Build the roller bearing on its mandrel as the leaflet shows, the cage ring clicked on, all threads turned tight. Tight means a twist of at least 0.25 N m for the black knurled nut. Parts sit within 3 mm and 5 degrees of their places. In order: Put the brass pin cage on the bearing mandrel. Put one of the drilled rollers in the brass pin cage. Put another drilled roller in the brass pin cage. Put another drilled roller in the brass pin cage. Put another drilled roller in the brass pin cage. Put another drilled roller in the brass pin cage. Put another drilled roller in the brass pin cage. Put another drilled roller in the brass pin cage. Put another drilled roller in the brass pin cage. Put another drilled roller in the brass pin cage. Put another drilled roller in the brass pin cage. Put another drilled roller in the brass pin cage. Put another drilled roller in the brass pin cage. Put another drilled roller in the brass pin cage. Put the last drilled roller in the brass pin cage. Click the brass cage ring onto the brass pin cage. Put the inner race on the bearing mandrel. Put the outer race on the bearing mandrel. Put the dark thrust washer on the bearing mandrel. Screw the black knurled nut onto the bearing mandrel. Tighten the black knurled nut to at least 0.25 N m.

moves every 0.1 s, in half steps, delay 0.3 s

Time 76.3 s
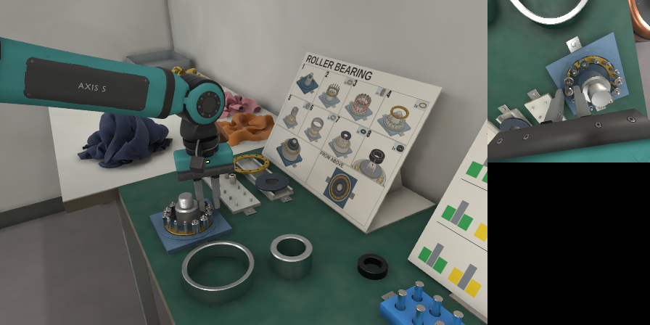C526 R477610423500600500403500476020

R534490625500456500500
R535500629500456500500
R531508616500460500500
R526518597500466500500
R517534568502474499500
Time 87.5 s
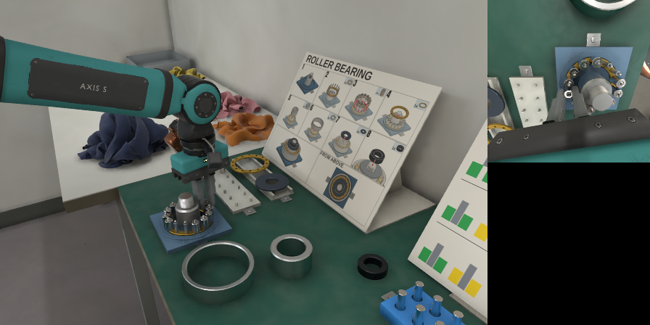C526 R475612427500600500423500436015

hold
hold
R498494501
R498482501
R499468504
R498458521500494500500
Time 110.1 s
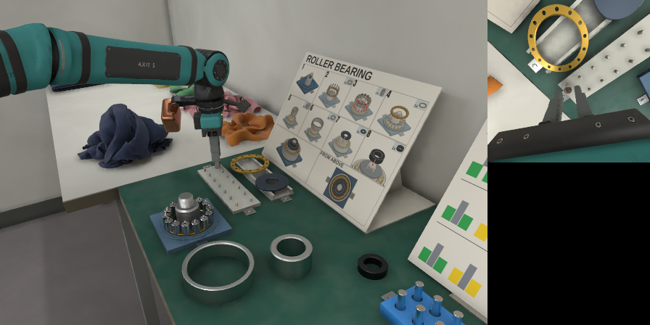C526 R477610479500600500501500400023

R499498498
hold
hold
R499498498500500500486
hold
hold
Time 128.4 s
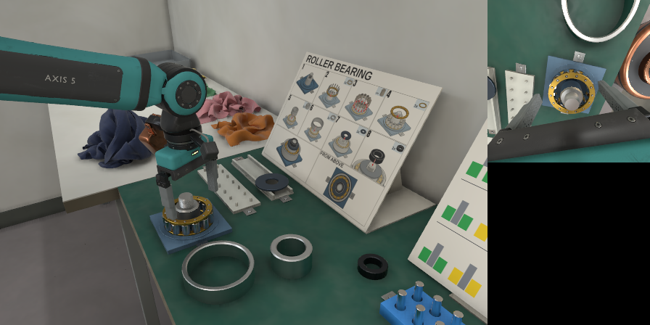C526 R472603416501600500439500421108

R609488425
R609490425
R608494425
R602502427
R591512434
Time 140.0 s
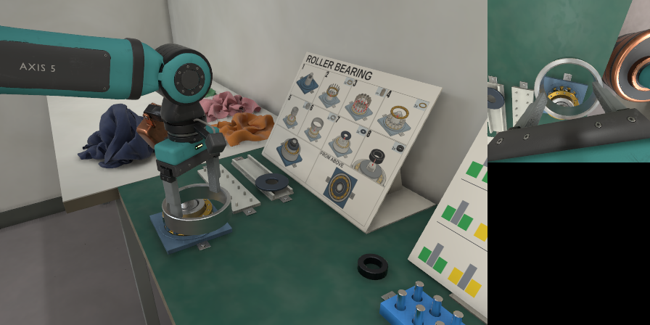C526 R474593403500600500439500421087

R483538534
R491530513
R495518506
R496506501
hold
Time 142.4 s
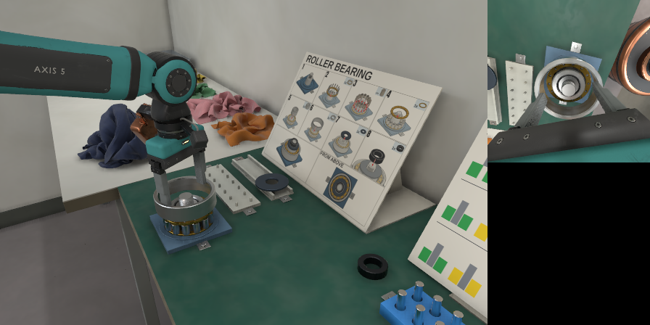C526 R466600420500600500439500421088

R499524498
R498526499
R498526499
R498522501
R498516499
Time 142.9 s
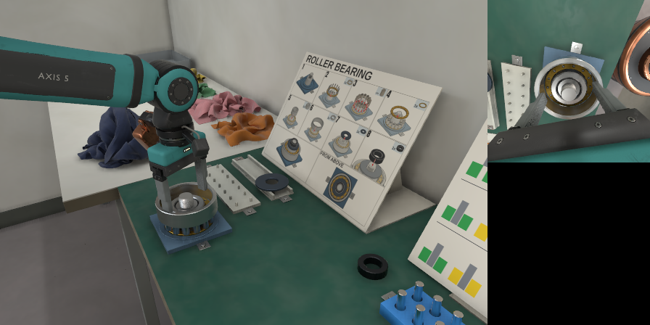C526 R466604419500600500438500421088

hold
R498500499
hold
hold
hold
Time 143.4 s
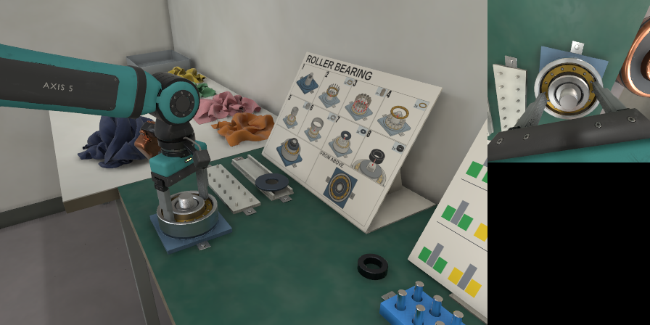C526 R466609419500600500438500421088

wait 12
R498496501500500500492
hold
hold
hold
R499490498
R500470500
R510452507
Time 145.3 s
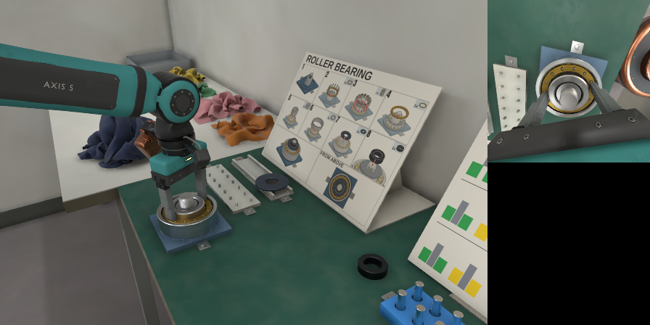C526 R466608419500600500438500421080

R532438524500500500503
R559442546500500500517
R585460565
R602482579
R612500584
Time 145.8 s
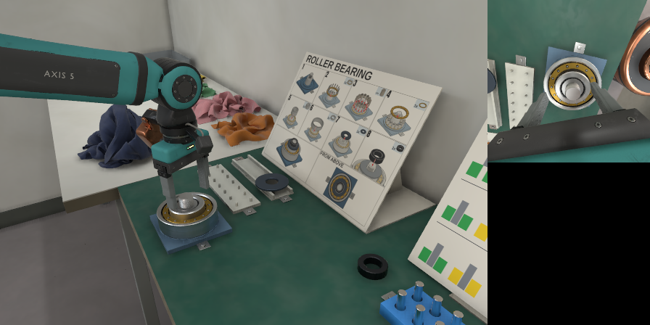C526 R469601421500600500438500421092

R615510588
R617516587
R614522586
R609530583
R596538574
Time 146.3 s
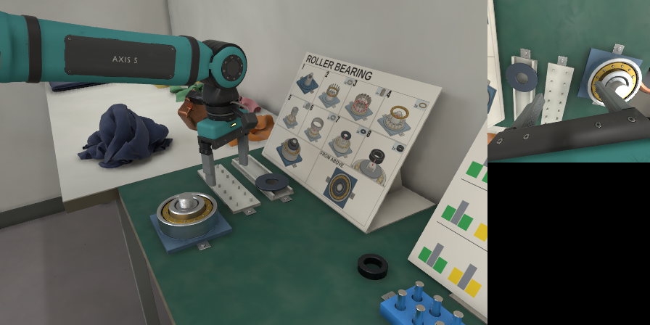C526 R490599437499600500438499422097

R572544554
R545544535
R521532517
R506520507
R501508502
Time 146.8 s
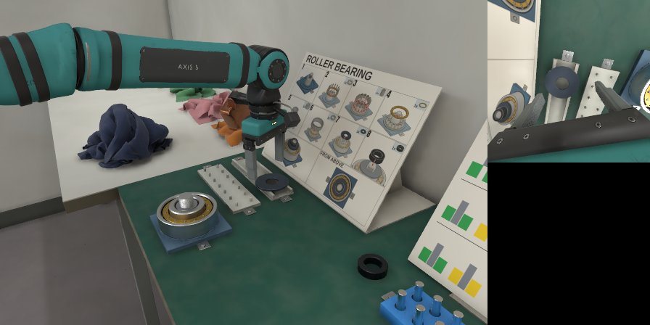C526 R510606452499600500438499422097

hold
hold
hold
R498512501
R496526501499498498500
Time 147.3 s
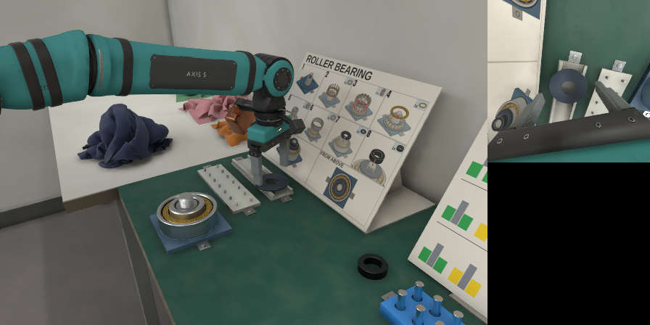C526 R512610453500600500438500421097

R496532501
R496528501
hold
hold
R498500501
hold
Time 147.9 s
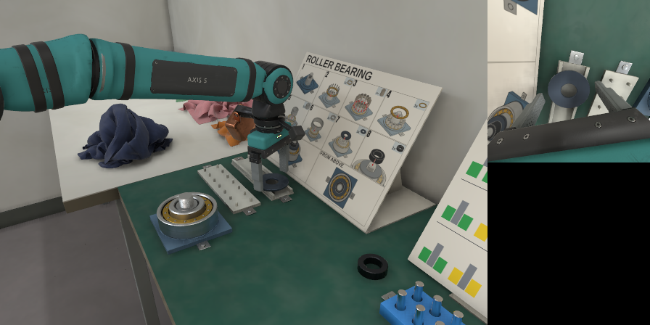C526 R512615453500600500439500421097

hold
R498498499500500500476
R498496499
hold
hold
R496486499
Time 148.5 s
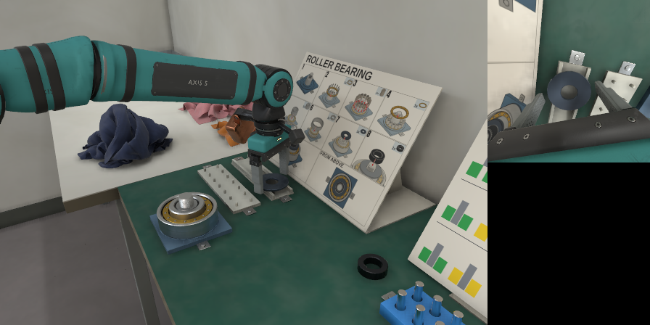C526 R512616454500600500439500421095

R493470496
R477452486502500499490
R453440466
R426434444
R405436430
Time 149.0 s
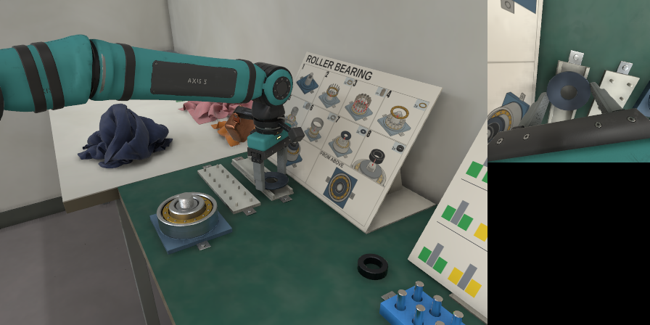C526 R511614453500600500439500421079

R394442420
R389448417
R386452416
R384454415
R384460415
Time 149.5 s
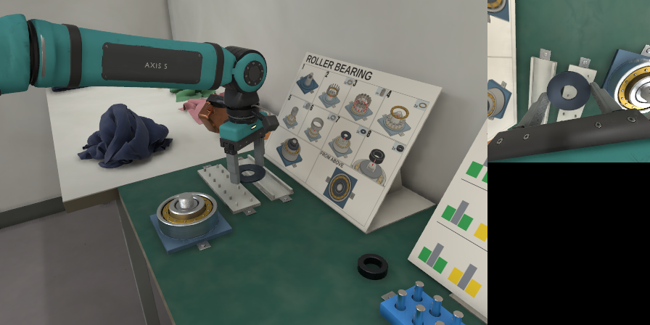C526 R496603442501600501439501421079

R388468416
R404486428
R429506448
R455518467
R477520484
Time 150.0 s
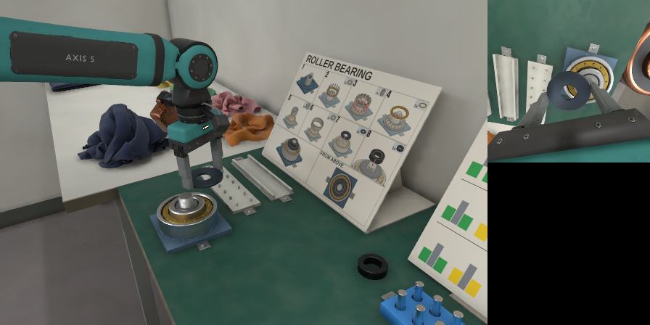C526 R473595425501600501439501421079

R490512493
hold
hold
hold
hold
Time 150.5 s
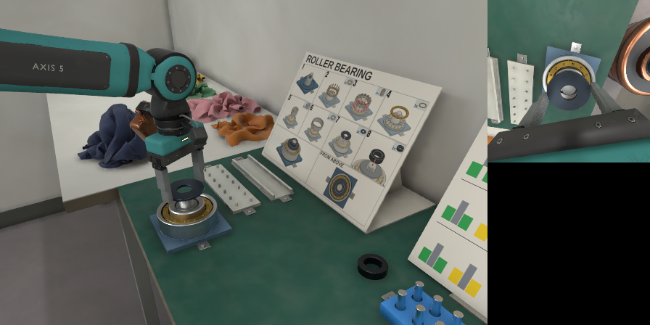C526 R466598420500600500439501421079

R498508501
R500520500498502501500
R500530500
R500530500
R498526499
R498522499
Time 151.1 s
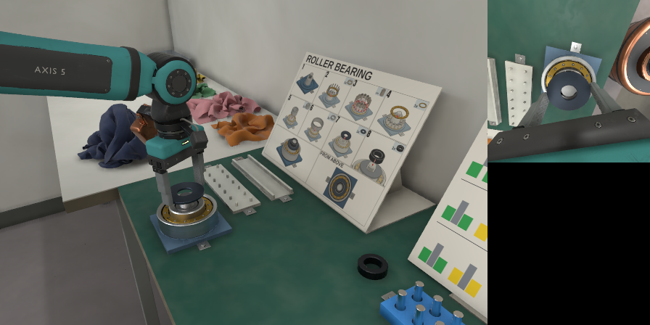C526 R466601420500600500438500421079

hold
hold
hold
hold
hold
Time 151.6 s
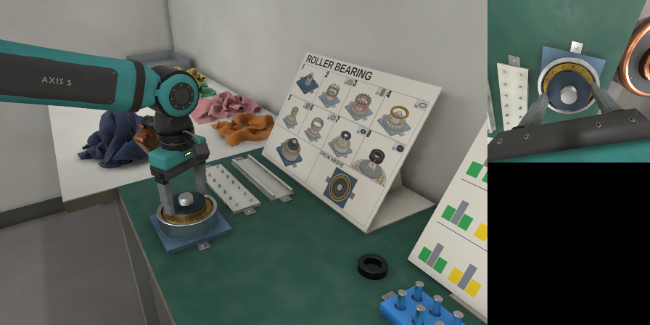C526 R466606420500600500438500421079

R498500499500500500511
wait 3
R499488498
R503474497
R524464489
R551464475500502500500
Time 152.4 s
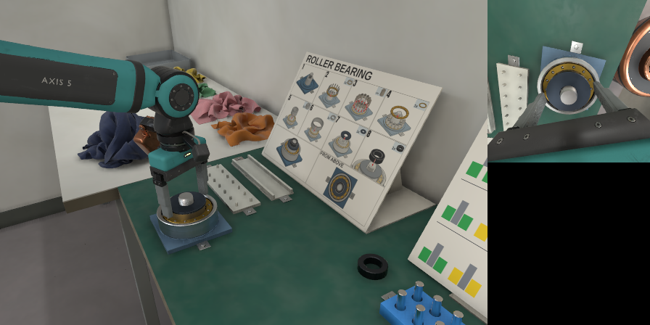C526 R466606420500600500438500421090

R582474460500504500500
R608484448500506500500
R623494442500508500476
R628500438499508498500
R630504438499508498500
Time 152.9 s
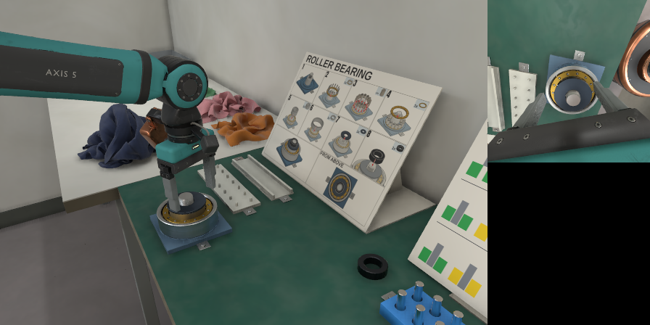C526 R473601417500600500437500422090

R629506436499506498500
R631506435499506498500
R631506435499506498500
R632506437499508498500
R630506438499508498500
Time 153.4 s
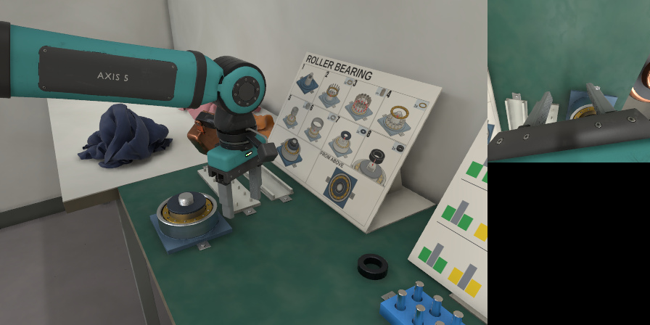C526 R495601406500600500434500425066

R630506438499508498500
R630508438498508499500
R626514439
R623522442499506498500
R602530450499506498500
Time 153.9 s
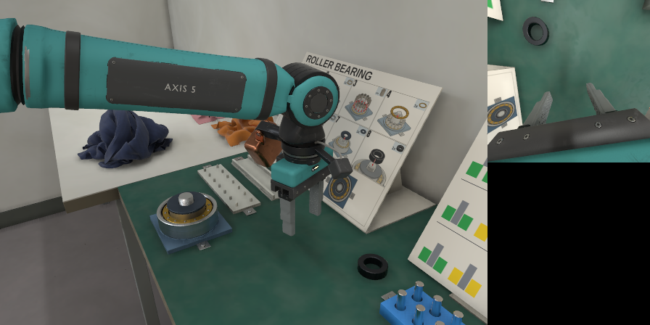C526 R524603392500600500430500429066

R574538462
R543536477
R520528490
R507516496
R500506500
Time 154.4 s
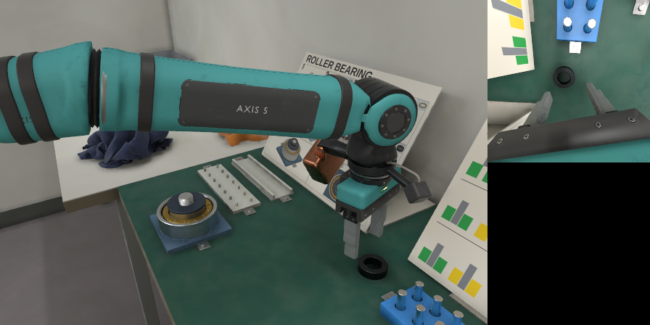C526 R547608381500600500427500432066

R498500501500500500500
hold
hold
hold
R496508499
R496520501
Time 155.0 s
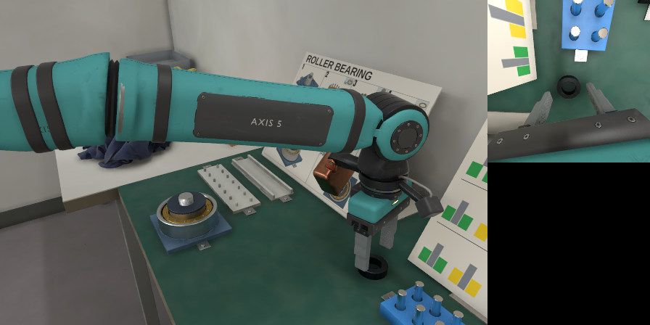C526 R550612380500600500427500432066

R496530501
R496534501
R498526501502500499500
R498518499
R498508499
hold
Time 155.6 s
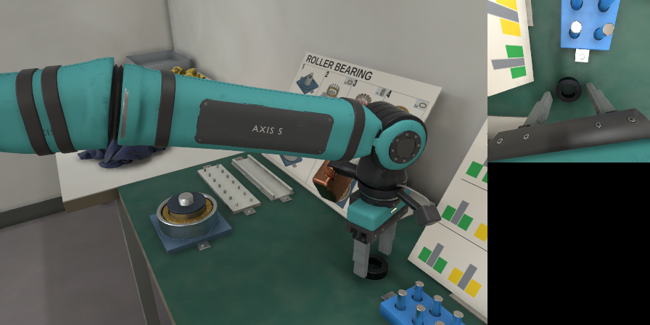C526 R550616380500600499427500432066

hold
hold
R498496501500500500473
hold
hold
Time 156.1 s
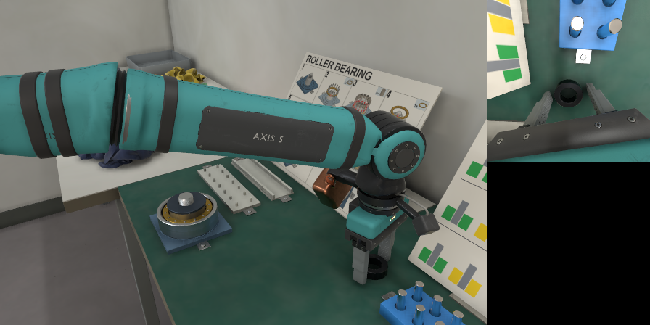C526 R550619380500600500427500432066

hold
R496494499
R494478502500498500500
R487458504500494500500
R461438517500484500500
R432428530500472500500
R401434545500460500500
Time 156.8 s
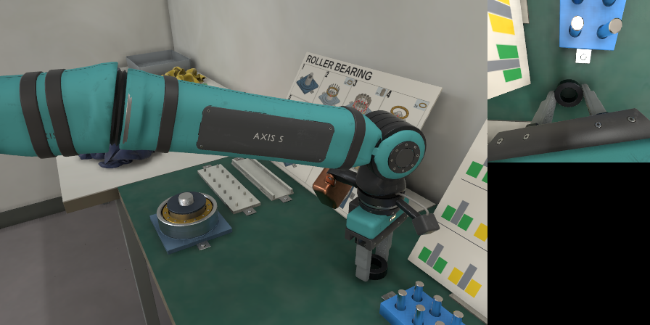C526 R550619380500600500427500432049

R382444553500452500500
R371456558500446500500
R369462558500444500500
R367466559500444500500
R367466559501444502500
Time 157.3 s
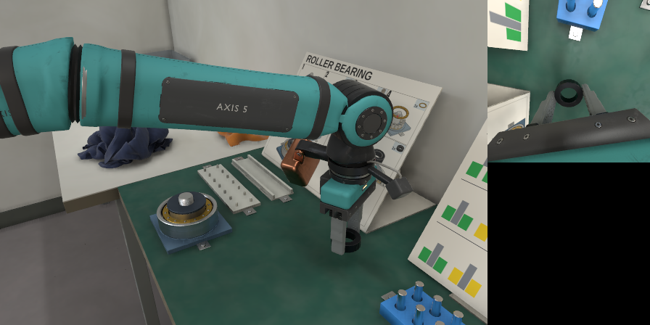C526 R537607386500600500442500419049

R365466560501444502500
R366466561501444502500
R366468561500444500500
R365468560500444500500
R365470560501444502500
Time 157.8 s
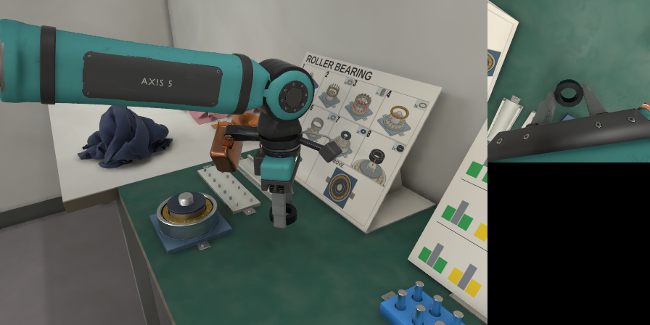C526 R511601398500600500477500403049

R365472560501444502500
R370480560501444502500
R377490556501448502500
R403506545501458502500
R432520530501472502500
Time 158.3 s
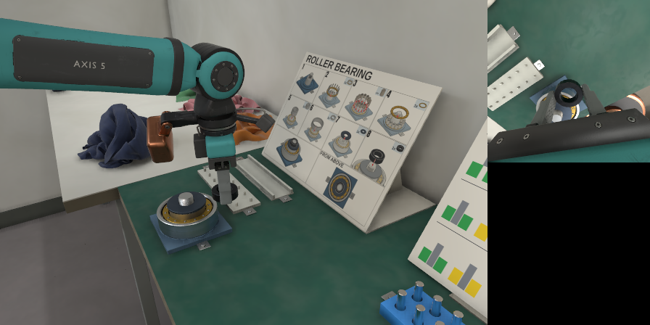C526 R485595411500600500515500401049

R461524517
R481520507
hold
hold
hold
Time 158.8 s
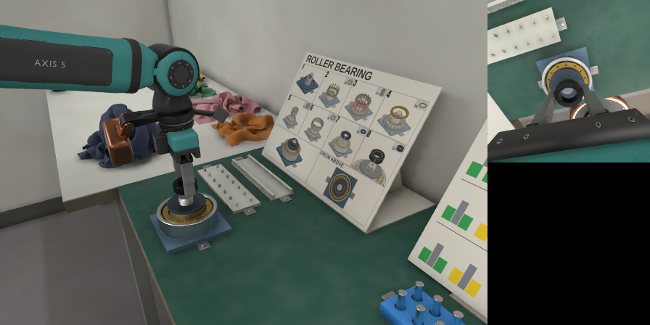C526 R467597419500600500541500409049

hold
R500506500499498498500
R500514500
R500518500
R499518498
R498514499
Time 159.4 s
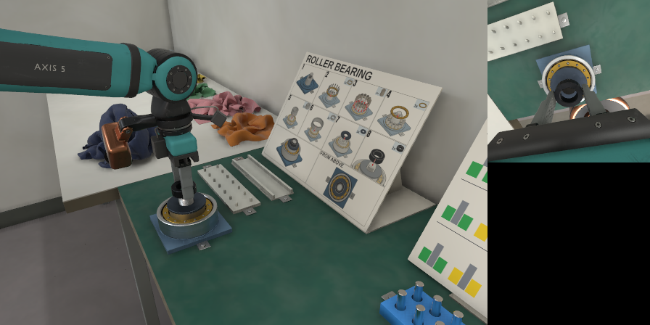C526 R466599420500600500542500409049

R498510499
hold
hold
R498500499502522499500
R498500499502550499500
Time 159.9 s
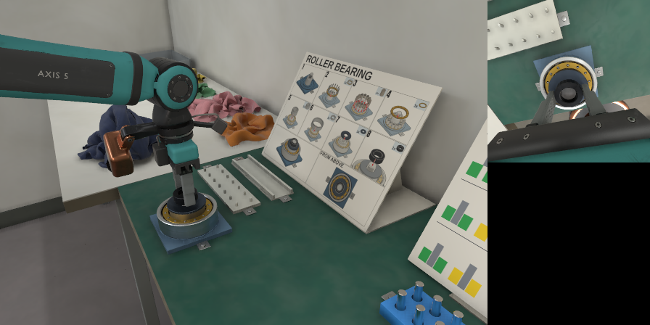C526 R466602420500600500542500409049

R498500499500588500500
R498500499500618500500
R498500499500638500500
R498500499500648500500
R498500499500650500500
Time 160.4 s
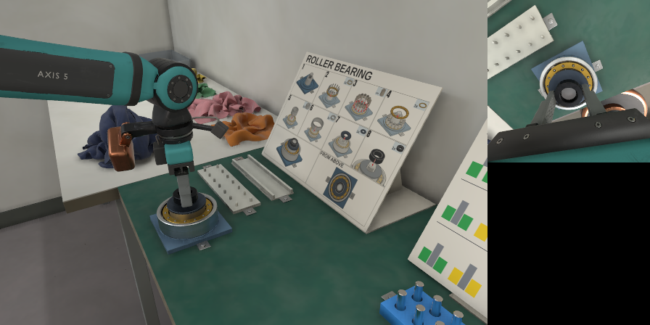C526 R466602420500600500515500401049

R498500499500650500500
R498500499500650500500
R498500499500650500500
R498500499500650500500
R498500499500652500500
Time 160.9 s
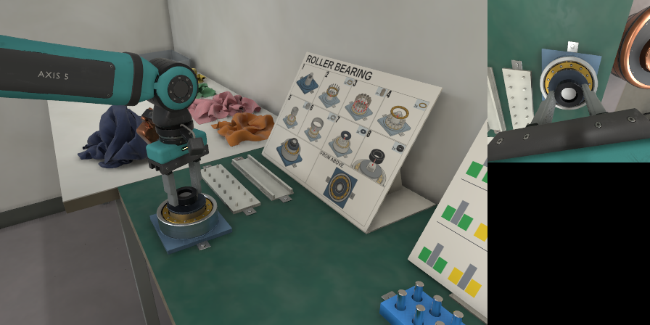C526 R466603420500600500424500435049

R498500499500652500500
R498500499500652500500
R498500499498650501500
R498500499498650501500
R498500499500650500500
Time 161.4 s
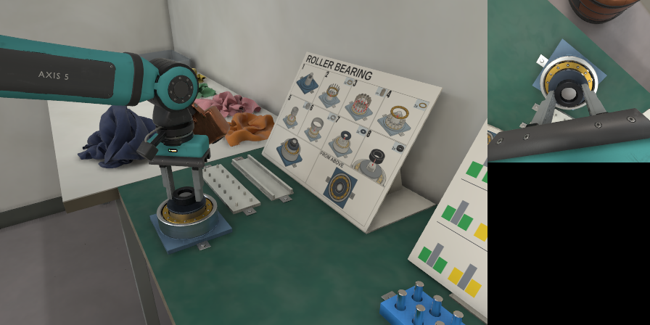C526 R466603420500600500406500533049

R498500499500650500500
R498500499500650500500
R498500499500650500500
R498500499500650500500
R498500499500650500500
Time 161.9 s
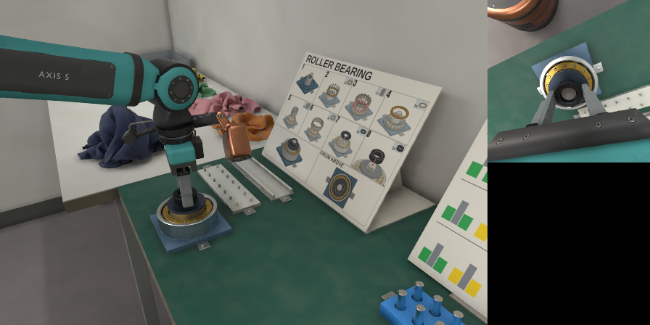C526 R466603420500600500481500598049

R498500499500650500500
R498500499500650500500
R498500499500650500500
R498500499500650500500
R498500499500650500500
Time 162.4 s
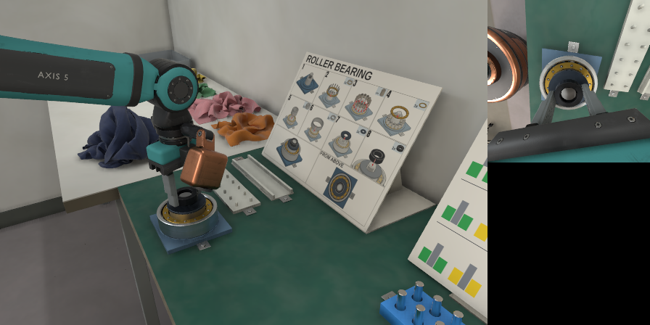C526 R466603420500600500575500566049

R498500499500648500500
R498500499500628500500
R498500499500602500500
R498500499500564500500
hold
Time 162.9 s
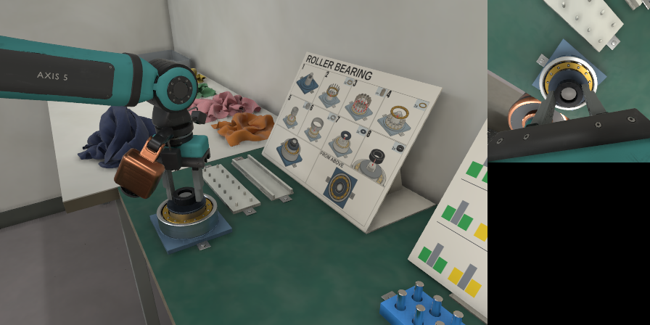C526 R466603420500600500598500479049

hold
hold
hold
hold
R498502499500500500510
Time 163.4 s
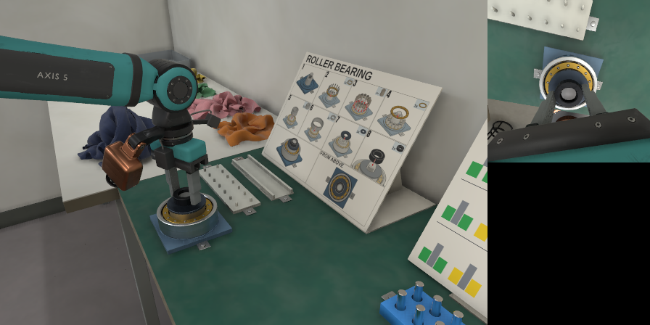C526 R466603420500600500578500437049

R498502499500500500509
hold
hold
R498496501500486500500
R498496501500464500500
R498496501500432500500
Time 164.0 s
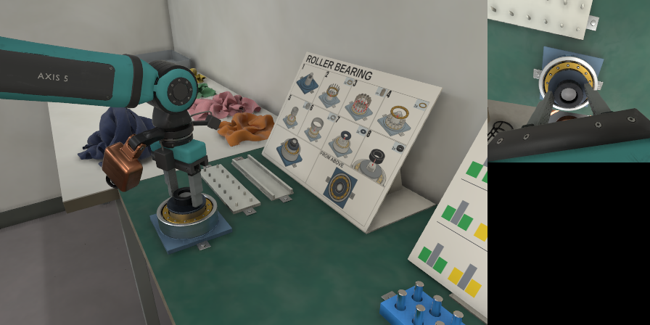C526 R466603419500600500578500437058

R498498499500398500500
R499498498500372500500
R499498498500356500500
R498498499500352500500
R498498499500350500500
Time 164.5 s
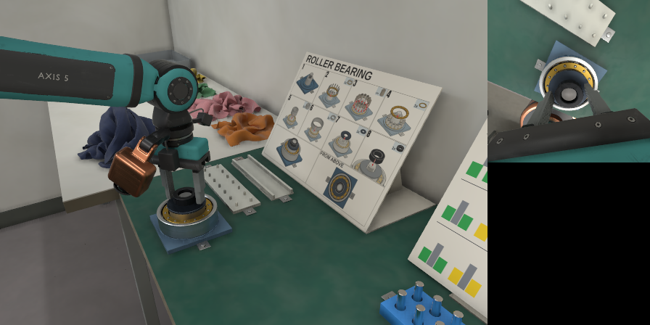C526 R466603420500600500596500471058

R498498499502350499500
R498498499502350499500
R498496499502350499500
R498496499499350498500
R498496499499350498500
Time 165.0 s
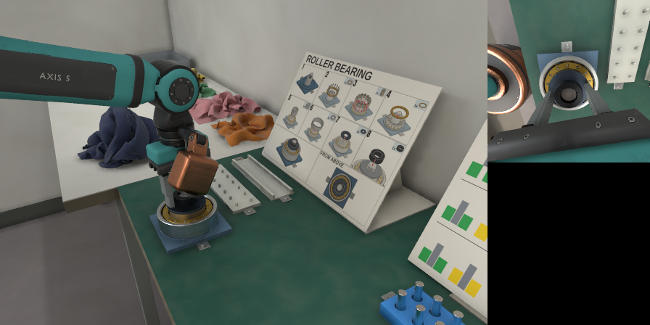C526 R466603420499600500574500567058

R498498501500350500500
R498498501502350499500
R500498500502350499500
R499498498502350499500
R498498499500352500500
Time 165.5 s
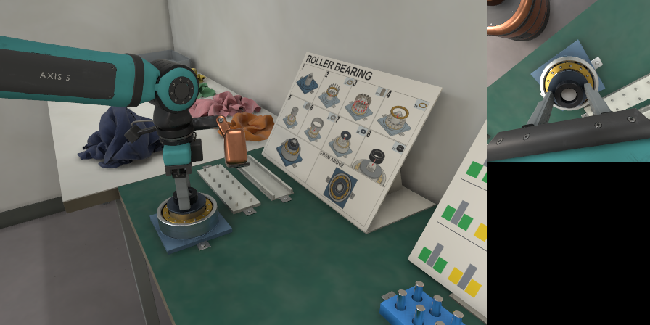C526 R466603419499600499479501598058

R498498499500352500500
R498498499500350500500
R499496498500350500500
R499496498501350502500
R499498498501350502500
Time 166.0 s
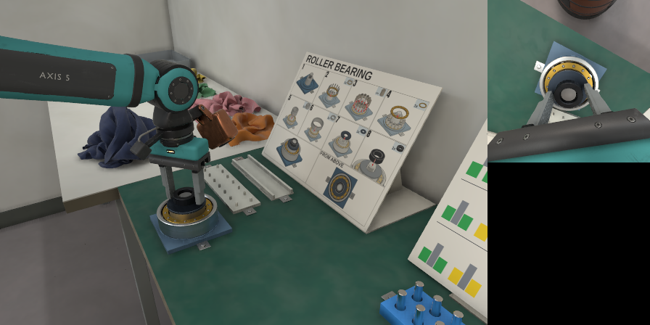C526 R466603420500600499405500532058

R498498499501350502500
R498498501500350500500
R498498501500350500500
R498498501500350500500
R498498499500350500500
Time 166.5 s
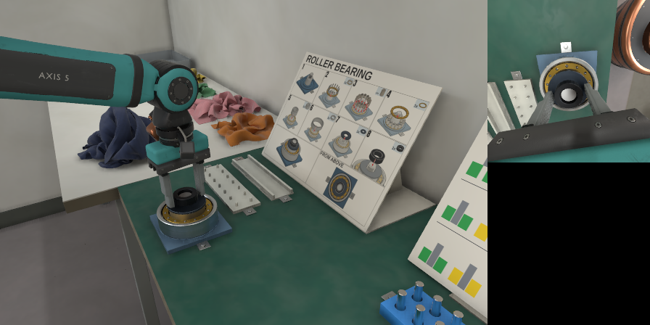C526 R466603419500600499425500434058

R498498499500364500500
R498496499500386500500
R500498500500418500500
hold
hold
